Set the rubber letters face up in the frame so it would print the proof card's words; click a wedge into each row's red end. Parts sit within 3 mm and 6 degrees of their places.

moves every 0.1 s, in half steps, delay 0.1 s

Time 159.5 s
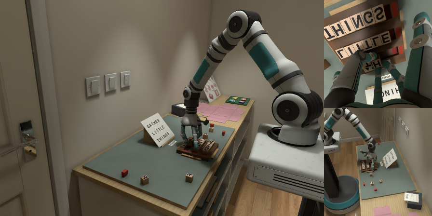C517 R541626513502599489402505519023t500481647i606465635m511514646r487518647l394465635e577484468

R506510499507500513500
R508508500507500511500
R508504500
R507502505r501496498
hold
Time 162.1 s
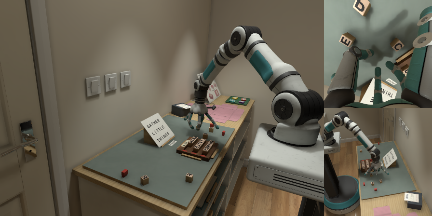C517 R559623561498600498444497417042t500471647i613464629m517523646r483524647l389464631e587497487

R527506576504442499500
R517508549504460499500
R510508526502478500500
R504504509502490500500
hold
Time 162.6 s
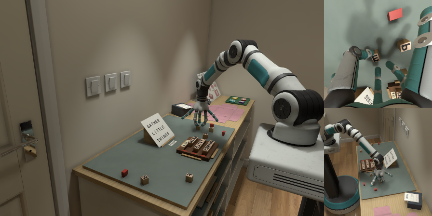C517 R565625579500600499488499401042t500471647i613464629m517523646r483524647l389464631e590510495

hold
hold
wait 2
R499496496
hold
hold
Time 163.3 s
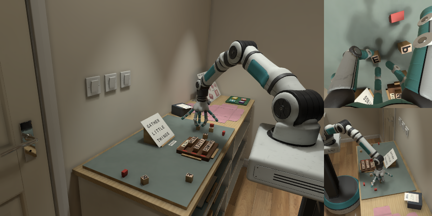C517 R565626579500600500489500401042t500471647i613464629m517523646r483524647l389464631e590510495

hold
R500510498t500505499m498498500r502497500
R500522498t500508499m496495500r505494500
R500520498t500511500m494492500r506492500
R500512498t500510500m493491500r507491500
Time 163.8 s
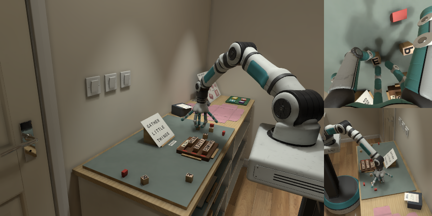C517 R565629579500600500489500401033t500477646i613464629m515521647r485520647l389464631e589511496

Rt500505500m497496500r504495500
R501500496t500499499m497496500r500499499
R501500496t500505498i499500501m499498499r503495497l499500499
R501498496t500505498i497501503l501500500
R502484498i496501504l501501501
